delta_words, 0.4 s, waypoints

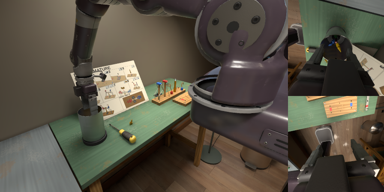R 340 116 775, 0 100 0, 74 0 67, 94. L -248 313 537, -4 100 -4, -68 0 73, 73. Base. Camera 466, -2 43 90, 100 4 0

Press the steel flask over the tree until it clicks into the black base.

R right 0 tipaway 0 L down 1 tipaway 0 open 13 B500500500
